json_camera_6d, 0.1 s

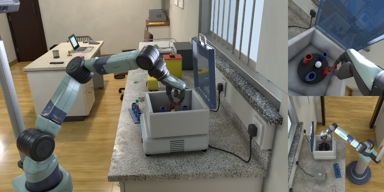R 136 28 1103, 5 92 39, 100 -8 5, 2, tips 15 35 124, 16 60 125, 6 45 63, -10 43 56, -22 42 51. Camera 666, -5 -92 -38
{"arm": {"position": [0.136, 0.028, 1.103], "rotation": [-0.077, -0.385, 0.920, 0.996, -0.076, 0.051], "gripper": 0.002, "thumb": [0.015, 0.035, 0.124], "index": [0.016, 0.060, 0.125], "middle": [0.006, 0.045, 0.063], "ring": [-0.010, 0.043, 0.056], "little": [-0.022, 0.042, 0.051]}}

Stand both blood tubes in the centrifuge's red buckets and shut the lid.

{"arm": {"position": [0.137, 0.035, 1.106], "rotation": [-0.078, -0.384, 0.920, 0.996, -0.076, 0.052], "gripper": 0.000, "thumb": [0.017, 0.046, 0.121], "index": [0.018, 0.049, 0.121], "middle": [0.006, 0.045, 0.063], "ring": [-0.010, 0.043, 0.056], "little": [-0.022, 0.042, 0.051]}}
